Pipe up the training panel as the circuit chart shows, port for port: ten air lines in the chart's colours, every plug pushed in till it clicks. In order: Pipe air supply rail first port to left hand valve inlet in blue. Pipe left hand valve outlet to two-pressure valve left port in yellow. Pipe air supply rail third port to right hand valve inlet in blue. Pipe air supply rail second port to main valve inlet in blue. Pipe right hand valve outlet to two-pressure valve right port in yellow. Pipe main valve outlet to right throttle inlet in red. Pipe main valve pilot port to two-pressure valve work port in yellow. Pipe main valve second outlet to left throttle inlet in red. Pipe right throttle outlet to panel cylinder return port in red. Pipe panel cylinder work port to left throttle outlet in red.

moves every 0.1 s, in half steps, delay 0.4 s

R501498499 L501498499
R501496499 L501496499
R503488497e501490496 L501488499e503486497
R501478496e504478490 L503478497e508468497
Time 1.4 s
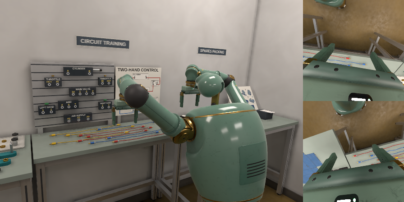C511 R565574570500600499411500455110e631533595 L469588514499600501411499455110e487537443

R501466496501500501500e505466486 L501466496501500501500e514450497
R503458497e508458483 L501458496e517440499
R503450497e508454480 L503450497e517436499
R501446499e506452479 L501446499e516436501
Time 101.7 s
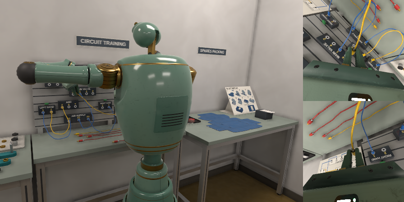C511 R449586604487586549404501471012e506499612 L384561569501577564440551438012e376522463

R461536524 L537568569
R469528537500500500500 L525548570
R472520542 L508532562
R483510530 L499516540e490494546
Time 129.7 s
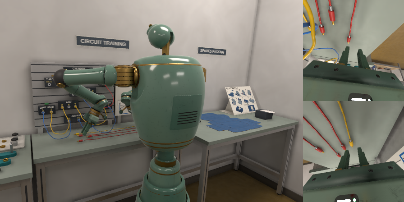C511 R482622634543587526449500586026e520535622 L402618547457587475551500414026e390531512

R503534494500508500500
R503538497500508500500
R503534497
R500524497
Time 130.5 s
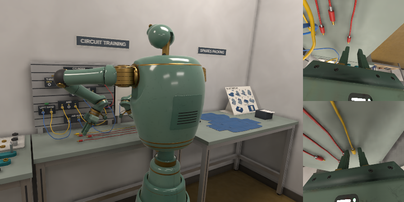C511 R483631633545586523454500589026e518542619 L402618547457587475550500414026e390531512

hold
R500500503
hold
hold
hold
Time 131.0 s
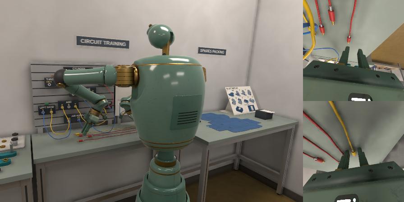C511 R483632632545586523454500589017e518543618 L402618547457587475550500414026e390531512

R510494504 L513494504
R523488510 L527488509
R543478521 L553488522
R561470529 L578494534
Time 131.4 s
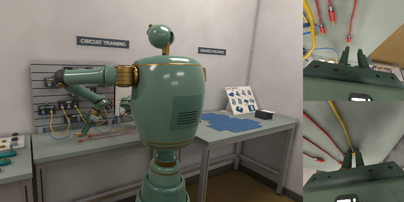C511 R482632633545586523454500589012e518543618 L402618547457587475550500414026e390531512

R574470535 L596500540
R581476539 L604506544
R584482539499500499500 L604512544
R586486539 L604514544
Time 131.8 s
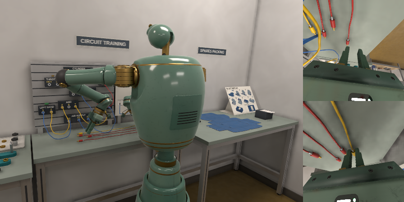C511 R490628637544587523454500589012e525538626 L412616551457587475550500414026e391532522

R588490540e578482537 L602514546e568526598
R589492542500498500500 L601514553
R588492543 L593514561
R587490542 L583514572e581512575
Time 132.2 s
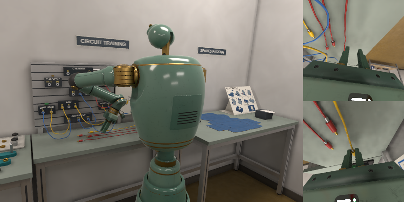C511 R505624644544587523454500589012e536532634 L431618560457586474550500414026e398537538

R585490541 L564512587e578502566
R586492539e583496511 L542508602
R585492541500498497500e584500507 L516504610
R584492539 L492500612503502500500
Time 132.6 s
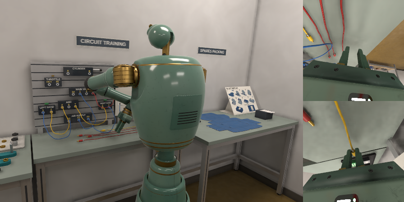C511 R524622653543587524453500588012e553528641 L452621572457586474551499414026e413542558

R566492531 L469496610
R546494521 L454494602
R525496512 L452494584
R512498505 L457494564
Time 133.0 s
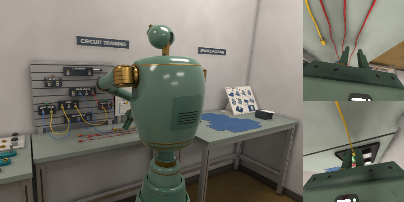C511 R541621662544587524452500588012e570526643 L459622593457586474551499414026e429543569

L472496539
L484496518
hold
hold
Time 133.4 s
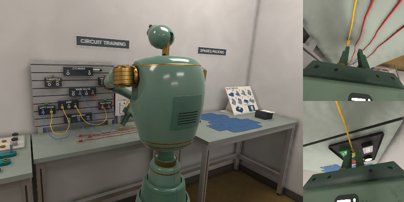C511 R550620666544587524452500588012e579524643 L451622613457587474550499414026e438541575

L497500500
hold
hold
hold
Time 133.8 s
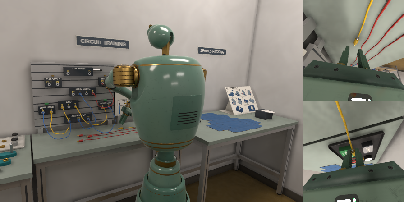C511 R550620666544586524452500588012e579524643 L449621616457587475550500413026e438541575

hold
L504508498500502500500
L510520498500504500500
L511532500500506500500
L511538500
L506532500500502500500
L504522498500502500500
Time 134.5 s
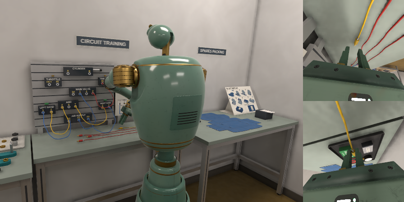C511 R550620666544587524452500588012e579524643 L449622616457587475549500413026e439541575

L501510499
hold
hold
L500502500500500500474
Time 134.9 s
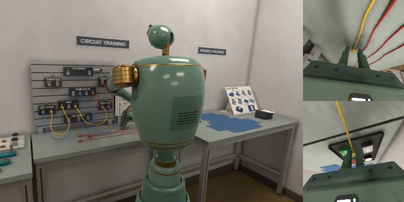C511 R550620666544587524452500588012e579524643 L451629616456587476547500412026e442546575

hold
hold
hold
hold
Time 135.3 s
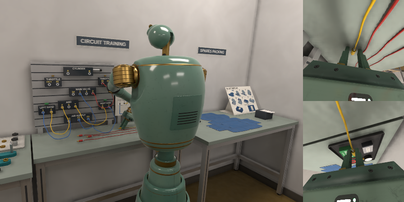C511 R550620666544587524452500588012e579524643 L451630616456587477547500412026e443547575

hold
R499494499 L501490499
R500486497 L503476497
R500474494 L504450496
R501464487 L510430490e475456501
R506458476e522482496 L519422479
R513458466e535484494 L526422466
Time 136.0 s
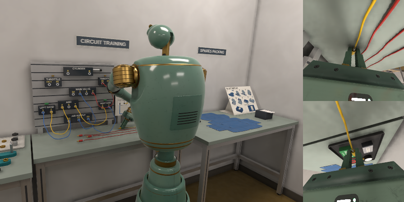C511 R550620666544587524452500588012e579524643 L451630616456586477546500411012e443547575

R518464454e537484493 L536434449
R523468445 L543446439
R527474438 L548462430
R530478435 L549472426
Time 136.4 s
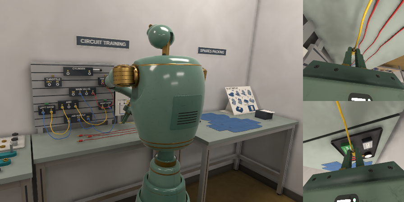C511 R550613664544587524452500588012e582520642 L453617614456587478546501411012e438538575

R530482438 L550478429
R527484441 L546482433
R521488457 L533486449
R512494473 L521492468
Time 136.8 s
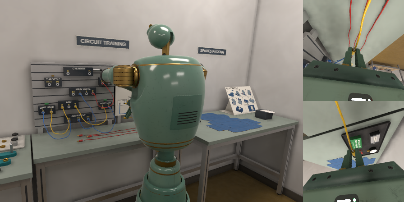C511 R555606653544587525451499587012e590516640 L462606602456587478546501411012e433530574

R507498487 L509496484
hold
hold
hold
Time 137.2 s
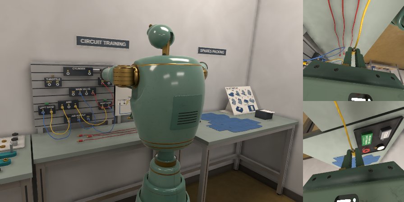C511 R560602641544587525451499587012e595514639 L471602589455587477546501411012e433529574

hold
B500505500
B500515500
B500529500
B500541500
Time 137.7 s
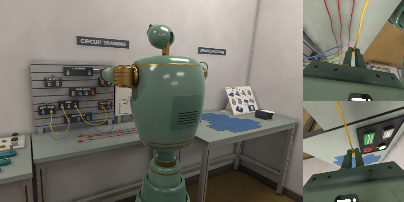C511 R561602640544586524452500588012e596514639 L472601587456587477547500411012e433529574

B500550500
B500554501
B500555500
B500552500
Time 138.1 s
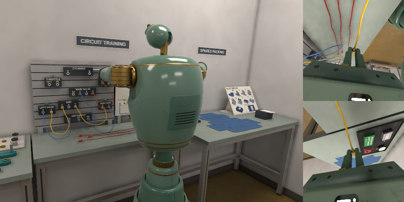C511 R556603637544587524452500588012e591514635 L467601585455586476546500411012e428529571

B500547500
B500536501
B500523500
hold
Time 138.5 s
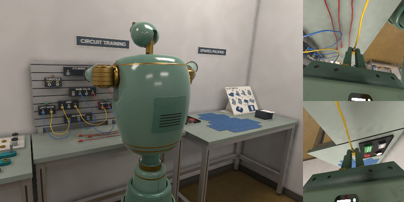C511 R537602626544586524452500588012e572514625 L447601573456587477547500412012e409529560

hold
hold
hold
hold
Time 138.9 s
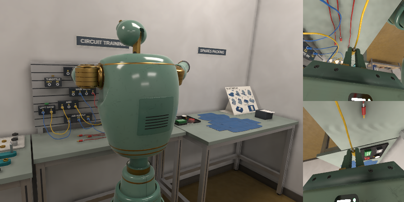C511 R523602618544586525452500588012e558514617 L433601565456587477547500412012e396529552

hold
hold
R489492498501496501500 L497488494500504500500
R473484494500490503500 L490474488503510500500
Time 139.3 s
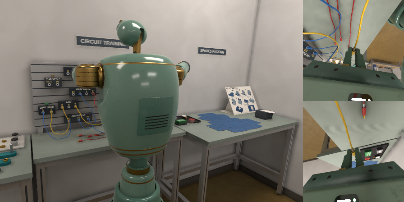C511 R523602618544586524452500588012e558514617 L434601565456586477547500411012e396529552

R447468486502482504500 L481454480507518498500
R427456482502474507500 L473436473507524498500
R413448477503468508500 L464424472507530498500
R406442473502466510500 L455420475507532498500
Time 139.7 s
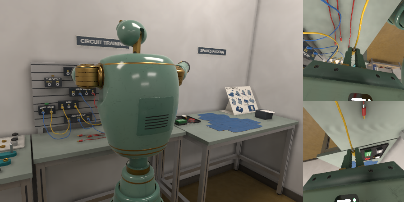C511 R523602618543587525451500587012e557514617 L434601565455586477546500411012e395528552

R407440468502466510500 L450424481508532497500
R408438467502464510500 L444428487508532497500e438436434
R409436462503464511500 L439432495508532500500e436444425
R413436458503466511500 L434436504508532500500
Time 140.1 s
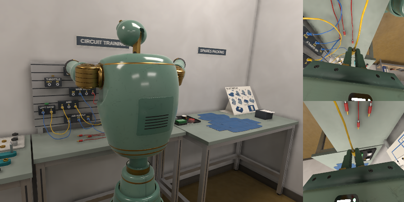C511 R509593614534588533436496577012e548508618 L428588560454588490530505405012e388517548

R418434454502466510500 L427442514508532500500
R417434451502466510500 L420448519508530497500
R420434448502466510500 L415454527508530497500
R420434445503466508500 L412460533510530498500
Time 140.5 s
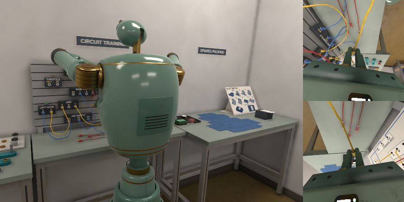C511 R489581607518589542419489558012e536500617 L417573557455589507506511401012e375503534

R417436445502464510500 L415470536511532500500
R412442448502464510500 L421478533510532498500
R406450454503464511500 L430492531510532498500
R401458457503464511500 L440504529510534498500
